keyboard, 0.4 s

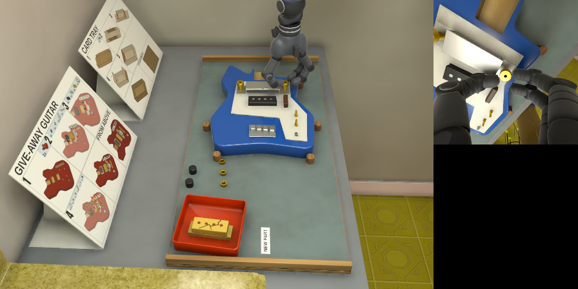R 177 829 1187, 1 100 -1, 92 0 38, 21, tips 0 -23 158, 15 21 160, -15 20 160. Base. Camera 911, -3 67 74, 100 5 0

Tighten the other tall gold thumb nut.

> d3 w3 q41 x1 thumb 0 2 -1
